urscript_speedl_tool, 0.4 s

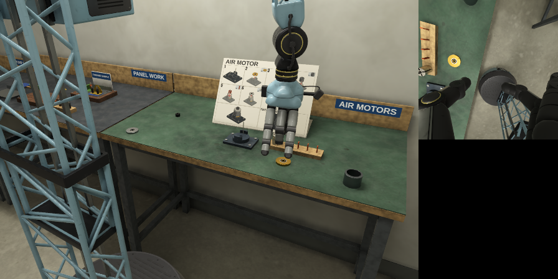R 204 445 855, 0 100 -1, -29 -1 -96, 64, tips 0 -50 175, 30 125 157, 0 37 165, -30 125 157. Camera 625, -1 47 88, 100 2 0

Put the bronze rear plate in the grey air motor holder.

speedl(in_tool([0.005, -0.123, 0.078, 0.02, 0.02, -1.17]), a=5)
rq_move(167)
set_thumb([0.000, 0.016, -0.022])
set_index([0.000, 0.000, 0.000])
set_middle([0.000, -0.002, -0.004])
set_ring([0.000, 0.000, 0.000])
